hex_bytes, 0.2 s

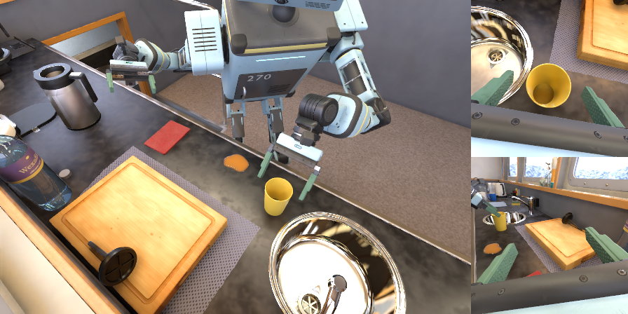R -317 427 633, 36 7 -93, -89 -28 -37, 110. L 122 518 340, -40 71 -58, -82 1 57, 110. Camera 1451, 0 77 64, 100 0 0

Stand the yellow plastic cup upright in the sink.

8008007FF800800800000795804932814819811000
